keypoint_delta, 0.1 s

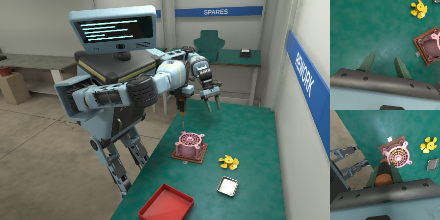R 54 524 954, 0 100 -3, 85 -2 -52, 30. L 251 625 1105, 22 87 -43, -89 0 -46, 55. Base. Camera 751, -3 49 87, 100 6 0

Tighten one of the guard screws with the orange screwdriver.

R501505500527500491461500508 L500500500 B500500500
